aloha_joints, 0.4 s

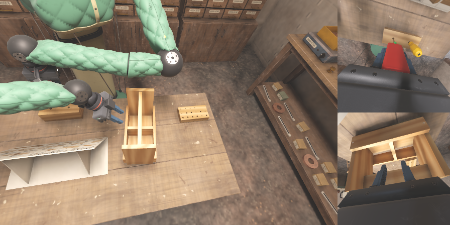R joints 87 49 -121 129 -141 38 -135, 586 -79 214, 30 49 -81, -85 52 0, 40. L joints 64 -3 -98 120 -116 97 98, 319 -259 233, 0 0 -100, -43 -90 0, 42. Torso joints 888. Base. Camera 950 -182 868, -35 39 -85, 58 80 13
[1.118, -0.046, -1.712, 2.099, -2.026, 1.701, 1.702, 0.38, 1.521, 0.848, -2.103, 2.260, -2.456, 0.661, -2.356, 0.36, 0.888, 0.000, 0.000, 0.000]

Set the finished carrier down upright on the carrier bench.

[1.119, -0.044, -1.711, 2.103, -2.026, 1.702, 1.703, 0.29, 1.519, 0.843, -2.100, 2.259, -2.458, 0.664, -2.352, 0.36, 0.888, 0.000, 0.000, 0.000]
